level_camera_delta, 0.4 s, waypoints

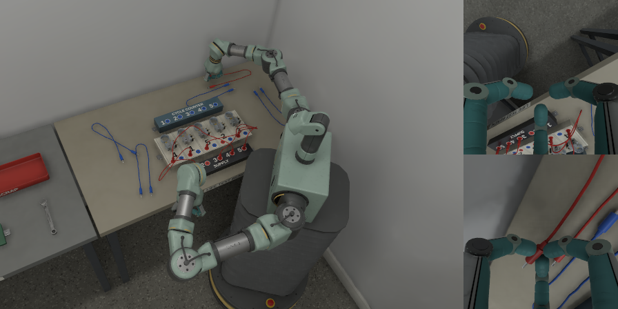R 59 1504 1536, -10 98 16, 49 19 -85, 9, tips 0 -15 132, 10 7 131, -9 7 131. L -3 1354 692, 0 100 0, -91 0 -42, 24, tips 0 20 133, 17 -10 132, -17 -10 133. Base. Camera 1540, 9 81 57, 99 -11 0

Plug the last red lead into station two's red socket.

R501477496500501500491t500506497i499495498m500493497 L500500500499500499501t500500500i500500501m500500500 B500500500
